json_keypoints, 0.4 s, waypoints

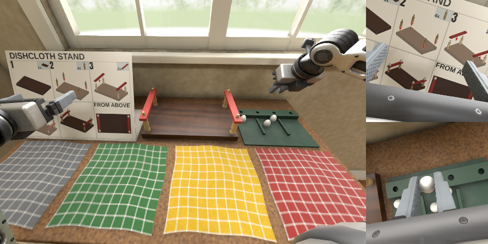R 460 -499 142, 53 -21 -82, -35 -94 1, 21. L 507 202 217, 96 -17 -21, -18 -98 0, 110. Base. Head -18 42. Camera 119 -26 406, 71 -23 -67, -31 -95 0
{"right": {"points": [396.2, -473.8, 239.9, 467.6, -479.5, 141.5, 453.0, -518.2, 141.8]}, "left": {"points": [391.7, 222.7, 241.5, 495.7, 138.0, 216.4, 518.8, 265.9, 216.8]}, "base": [0.0, 0.0, 0.000], "head": [-0.315, 0.734]}

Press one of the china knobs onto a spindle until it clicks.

{"right": {"points": [469.6, -379.7, 250.7, 537.5, -395.3, 152.5, 530.4, -414.0, 152.6]}}
